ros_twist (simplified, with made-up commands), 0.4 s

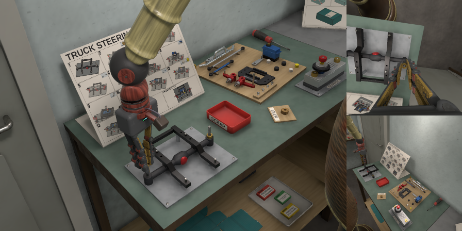R 421 502 968, 0 0 -100, -26 97 0, 15. Base. Camera -200 773 1621, 68 -40 -61, -55 -83 -7

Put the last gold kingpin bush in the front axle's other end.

twist: {linear: {x: 0.000, y: 0.000, z: -0.025}, angular: {x: 0.00, y: 0.00, z: 0.00}}
gripper: {position: 0.013}
cmd_vel: {linear: {x: 0.000, y: 0.000}, angular: {z: 0.000}}
